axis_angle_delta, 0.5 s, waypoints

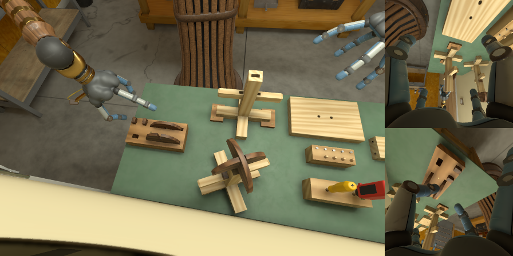R 612 -324 193, 4 33 -94, -93 35 9, 60, tips 0 -45 179, 146 0 157, 0 34 179, -146 0 157. L 530 442 268, 10 -57 -82, 60 69 -40, 195, tips 0 109 179, 110 0 179, 0 -110 178, -109 0 179. Base. Camera 991 -24 802, -41 -7 -91, 1 100 -8

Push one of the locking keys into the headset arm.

right position: -0.3 -3.4 -5.3; rotation: -0.32 -0.33 0.89 12.0; gripper: 4.4; thumb: 0.0 1.2 0.0; index: -0.2 0.0 0.1; middle: 0.0 -0.5 0.0; ring: 0.1 0.0 0.2
left position: 0.0 0.0 0.0; rotation: -0.02 1.00 0.10 0.5; thumb: 0.0 0.1 0.0; index: 0.0 0.0 0.0; middle: 0.0 0.0 0.0; ring: 0.0 0.0 0.0
base: 0.0 0.0 0.0
